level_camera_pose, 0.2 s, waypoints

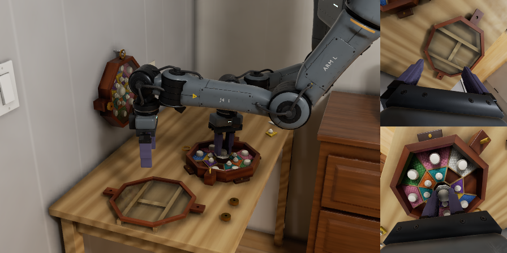R 104 669 1285, -7 100 -3, -91 -7 -40, 26. L -113 580 1093, 0 100 0, -2 0 -100, 94. Base. Camera 719, 0 42 91, 100 0 0
R526667571493600497409493460026 L472645523500600500498500400094 B500500500

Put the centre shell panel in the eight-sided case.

R526670571489599495409488460000
